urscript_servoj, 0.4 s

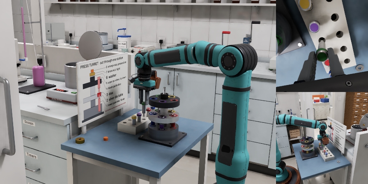R joints 6 -4 107 0 78 78, 604 -59 937, 0 0 -100, 99 10 0, 24. Camera -548 1196 1442, 67 -70 -26, -72 -69 1
servoj([0.1084, -0.0776, 1.8654, -0.0004, 1.3530, 1.3606])
rq_move(198)

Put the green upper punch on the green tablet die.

servoj([0.1069, -0.1135, 1.7964, -0.0004, 1.4596, 1.3003])
rq_move(255)
